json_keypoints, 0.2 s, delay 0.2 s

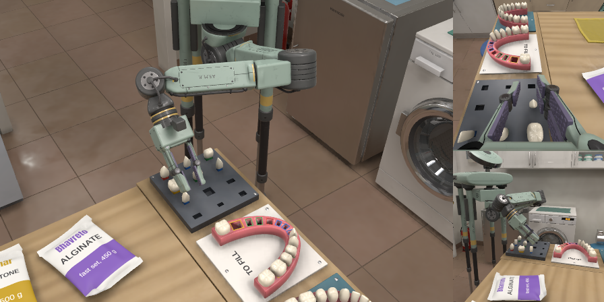R 754 -34 79, 60 44 -67, 59 -80 0, 31. Base. Camera 1604 107 933, -75 -5 -66, -8 100 1
{"arm": {"points": [682.8, -86.8, 159.7, 739.0, -13.4, 79.1, 769.4, -54.4, 79.1]}, "base": [0.0, 0.0, 0.000]}

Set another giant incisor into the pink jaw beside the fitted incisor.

{"arm": {"points": [676.3, -108.3, 119.2, 730.1, -33.2, 38.5, 761.8, -73.2, 38.6]}, "base": [0.0, -0.2, 0.000]}
